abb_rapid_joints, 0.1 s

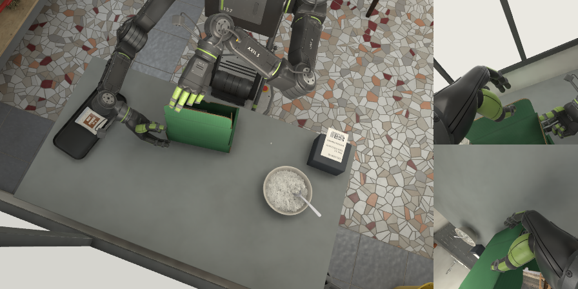R joints 60 25 -37 54 100 -86 93, 602 -98 113, -12 99 6, 19 8 -98, 85, tips 15 -3 125, 24 97 125, 6 97 125, -10 40 66, -21 39 59. L joints 92 10 -59 98 33 -96 76, 556 -48 338, 44 -25 -86, -90 -11 -42, 36, tips 15 -21 125, 24 -72 126, 6 -72 125, -10 -40 66, -21 -39 60. Torso joints 330. Base. Camera 893 154 1134, -30 -7 -95, -34 94 4
T_ROB_R: MoveAbsJ [60.4,25.1,-36.6,54.5,99.6,-86.1,93.0], vmax, fine, tool0;
T_ROB_R: g_MoveTo 85.0;
T_ROB_R: Set_thumb [15.0,-3.1,124.5];
T_ROB_R: Set_index [23.7,96.7,125.4];
T_ROB_R: Set_middle [6.3,97.0,125.2];
T_ROB_R: Set_ring [-9.9,40.4,66.0];
T_ROB_R: Set_little [-21.0,39.3,59.3];
T_ROB_L: MoveAbsJ [91.7,9.6,-59.0,97.7,32.6,-96.4,76.2], vmax, fine, tool0;
T_ROB_L: g_MoveTo 36.0;
T_ROB_L: Set_thumb [15.1,-21.1,124.5];
T_ROB_L: Set_index [24.0,-72.2,125.6];
T_ROB_L: Set_middle [5.9,-71.8,125.0];
T_ROB_L: Set_ring [-9.9,-40.2,66.3];
T_ROB_L: Set_little [-21.3,-39.3,60.0];
Set_torso [330.5];
Set_base [0.0,0.0,0.0];

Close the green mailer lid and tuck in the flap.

T_ROB_R: MoveAbsJ [60.2,24.7,-36.7,55.0,99.3,-85.6,93.5], vmax, fine, tool0;
T_ROB_R: g_MoveTo 84.9;
T_ROB_R: Set_thumb [15.1,-3.0,124.6];
T_ROB_R: Set_index [23.6,97.0,125.4];
T_ROB_R: Set_middle [6.2,96.4,125.2];
T_ROB_R: Set_ring [-9.9,39.9,65.5];
T_ROB_R: Set_little [-21.6,39.3,59.3];
T_ROB_L: g_MoveTo 35.6;
T_ROB_L: Set_thumb [15.4,-20.8,124.2];
T_ROB_L: Set_index [23.5,-72.1,124.8];
T_ROB_L: Set_middle [5.9,-72.0,125.1];
T_ROB_L: Set_ring [-10.0,-40.2,65.7];
T_ROB_L: Set_little [-21.1,-39.4,60.1];
Set_base [0.0,0.1,0.0];
